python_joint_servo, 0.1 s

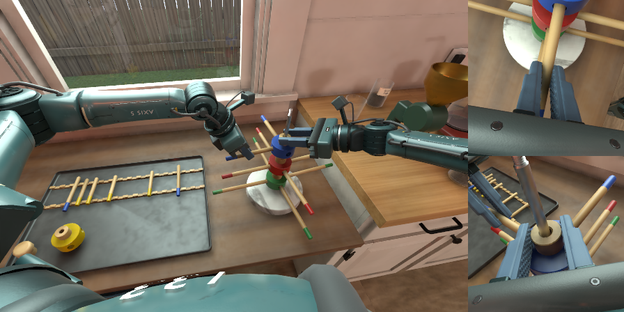R joints 88 19 -117 67 12 35 -108, 571 58 247, 11 93 -34, 99 -12 0, 30. L joints 76 52 -85 107 -103 55 4, 506 144 217, 33 -41 -85, -78 -63 0, 11. Torso joints 491. Base. Head 21 45. Camera 101 30 621, 66 25 -71, 36 -93 0
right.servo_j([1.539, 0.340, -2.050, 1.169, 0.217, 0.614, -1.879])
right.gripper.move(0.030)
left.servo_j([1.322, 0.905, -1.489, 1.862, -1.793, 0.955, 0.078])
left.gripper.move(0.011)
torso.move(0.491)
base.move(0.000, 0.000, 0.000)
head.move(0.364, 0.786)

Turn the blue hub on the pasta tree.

right.servo_j([1.529, 0.317, -2.059, 1.154, 0.213, 0.621, -1.872])
right.gripper.move(0.020)
left.servo_j([1.325, 0.842, -1.482, 1.810, -1.799, 0.940, 0.083])
left.gripper.move(0.000)
head.move(0.361, 0.785)
